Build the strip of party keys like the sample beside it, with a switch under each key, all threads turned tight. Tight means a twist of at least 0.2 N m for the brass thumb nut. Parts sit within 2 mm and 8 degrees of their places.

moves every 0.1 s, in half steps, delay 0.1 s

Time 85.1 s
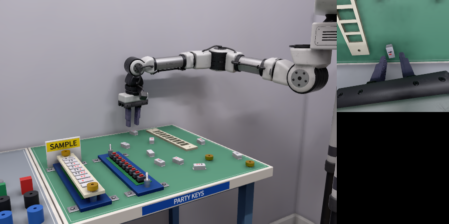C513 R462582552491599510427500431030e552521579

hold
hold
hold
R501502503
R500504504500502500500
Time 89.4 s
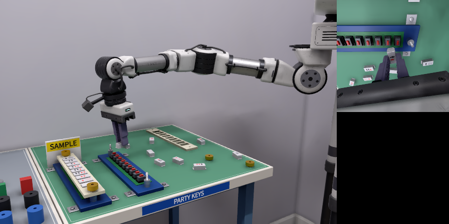C513 R462577478508599509434499575016e529519530

R500510453502528501500
R499514475500516500500
R500516491500508500500
hold
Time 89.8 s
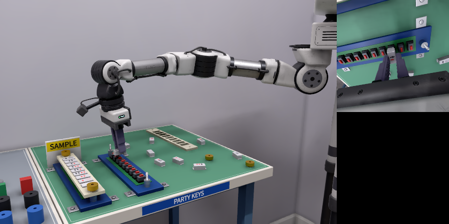C513 R462579470509599508449498586016e528520521

hold
hold
R500502500
R498506499
R498510499
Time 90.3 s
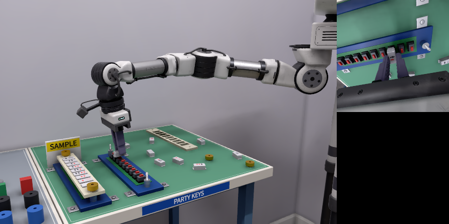C513 R462580470509599508449498586016e528521521

R500510500
R500508500
R500508500
R500506500
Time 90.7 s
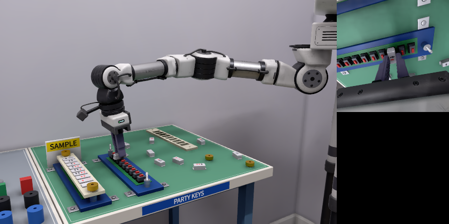C513 R462582470509599508449498586016e528522521

R500506500
hold
R500504500
hold
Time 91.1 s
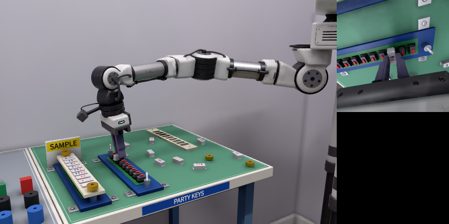C513 R462582470509599508449498586016e528523521

hold
R500504500501500498510
R500504500501500498508
hold
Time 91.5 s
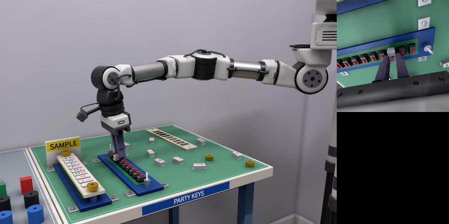C513 R462582470509599508449498586016e528523521

hold
R500500500
hold
hold
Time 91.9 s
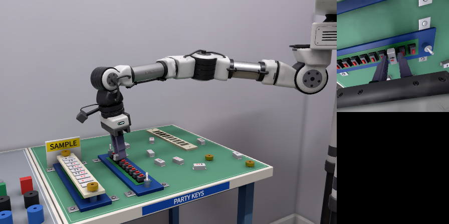C513 R462583470510599508449498586024e528523520

hold
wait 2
R502484501
R504470505499502502500
R519468523496504503500
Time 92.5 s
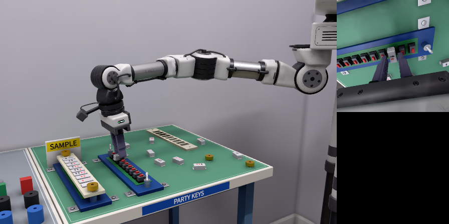C513 R462581470510599508449498586024e528522520

R540478545495508504521
R559488569494512508500
R569494576494514508500
R568504573494514508500
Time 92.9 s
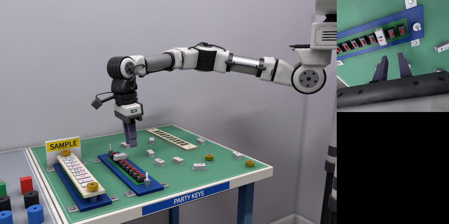C513 R471577480505600504455499589024e531517538

R558516561496512507500
R541526543497508505500
R525530526496506503500e516518540
R511528513497504501500
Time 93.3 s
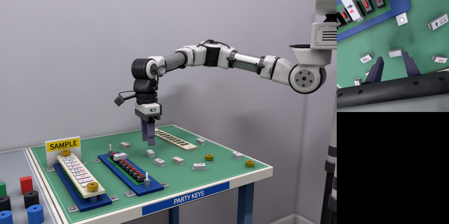C513 R482581491501600501462500592045e539514559

R504520505
R502510501500502500500
hold
hold
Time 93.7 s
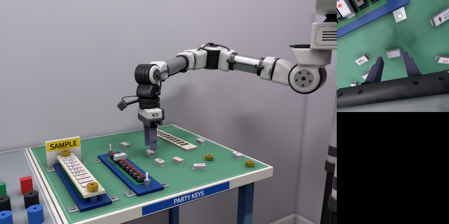C513 R483585492500600500464500593045e540517562

hold
R497506501
R497514501
R497522501
R500524500
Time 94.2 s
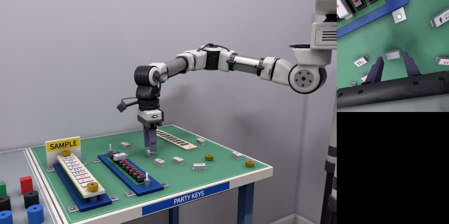C513 R482587493500600500464500593045e540518562

R500520500
R500512500
hold
hold
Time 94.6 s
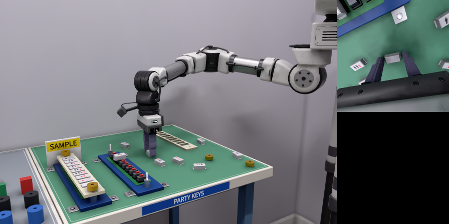C513 R482590493500600500464500593045e540520562

R500500500500500500492
hold
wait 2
R500500500500500500492
hold
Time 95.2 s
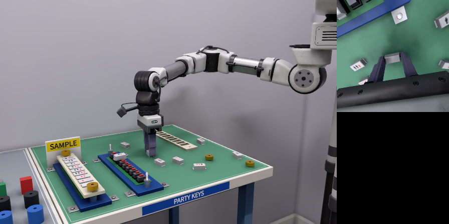C513 R482590493500600500464500593037e540520562

R500500500500500500492
hold
hold
hold
R500484500500502500500
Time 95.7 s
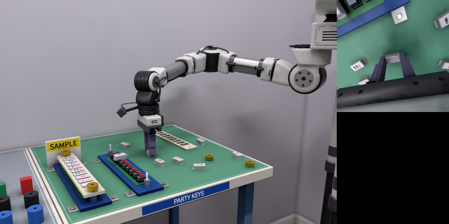C513 R482590493500600500464500593032e540520562

R499466497500506500500
R500452487500522500500
R499452470500538500500
R498460443502552501500
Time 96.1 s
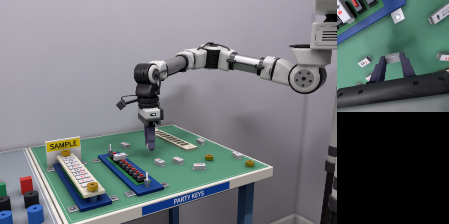C513 R482583491500600500474500597032e540517561

R496472419503560499500
R496486408501564498500
R497494406500566500500
R495500405501566503500
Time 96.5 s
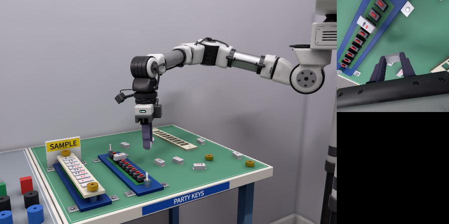C513 R481578474500600499517501599032e535512550

R495502405502564501500
R497502406502564501500
R497502409502564501500
R496504415502560501500
